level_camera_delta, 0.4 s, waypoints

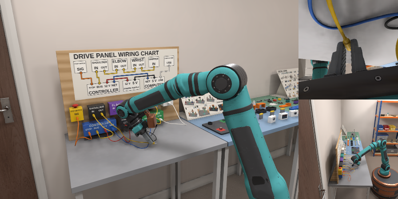R -9 486 1002, 58 81 -12, 21 0 98, 10. Camera 517, -1 24 97, 100 4 0

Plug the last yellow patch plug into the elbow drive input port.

R480432492501449500490
